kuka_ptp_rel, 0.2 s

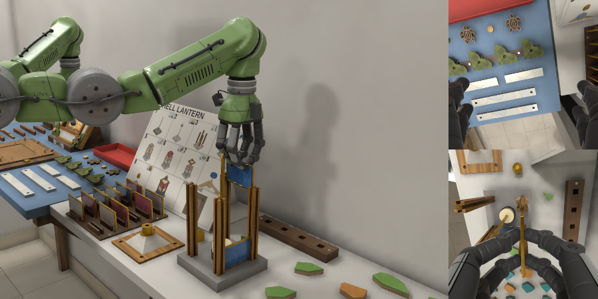R joints 5 13 62 39 117 151 100, 582 -246 239, 0 0 -100, 98 21 0, 0, tips 18 -8 146, 18 7 146, -18 7 146, -18 -8 146. L joints 36 -36 89 65 72 -162 126, 360 401 223, 0 0 -100, 0 -100 0, 126, tips 18 74 147, 18 -74 147, -18 -74 147, -18 74 147. Torso joints 839. Base. Camera 112 -1048 561, 45 84 -30, 88 -47 1

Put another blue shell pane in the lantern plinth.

R: PTP_REL {A1 0.00, A2 -0.11, A3 -1.24, A4 1.00, A5 0.70, A6 -0.84, A7 0.70}
L: PTP_REL {A1 0.00, A2 -0.03, A3 0.05, A4 -0.01, A5 0.01, A6 -0.02, A7 0.01}
